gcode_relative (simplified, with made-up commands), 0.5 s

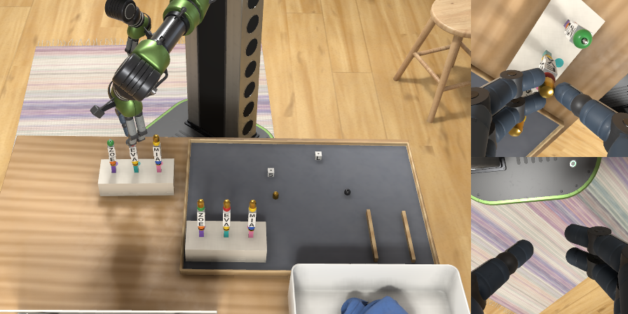R 74 -199 641, 0 -1 -100, 100 0 0, 27, tips 0 -23 145, 12 22 147, -12 22 147. L 601 317 988, 0 0 -100, -32 -95 0, 7, tips 0 13 145, 12 -12 147, -12 -10 146. Base. Camera 1330 1181 2102, -54 -42 -73, -63 78 2

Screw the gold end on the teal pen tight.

T1 G91 G1 X0.0 Y0.0 Z0.0 A0.0 B0.0 C0.0 S27.2
T2 G91 G1 X2.1 Y1.7 Z-0.4 A0.0 B0.2 C50.0 S13.1
T2 M100 (thumb) 0.0 0.8 1.0
T2 M100 (index) 0.0 -1.0 0.0
T2 M100 (middle) 0.0 -2.2 0.0
